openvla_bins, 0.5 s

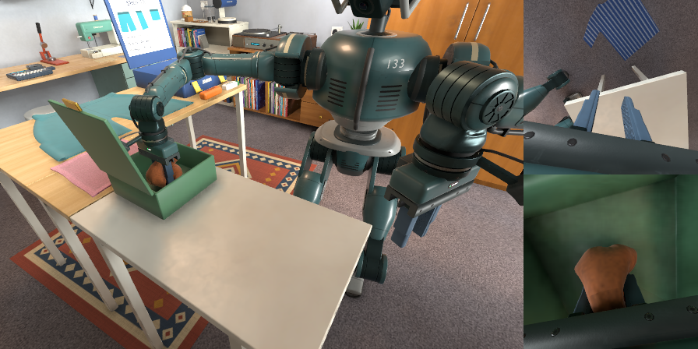R -275 11 779, 1 82 57, -84 -31 45, 28. L 223 87 410, 2 82 58, -89 28 -37, 33. Base. Camera 482, -1 -82 -58

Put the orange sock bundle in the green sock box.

128 129 129 128 128 128 199 128 128 128 128 128 128 77 128 128 128
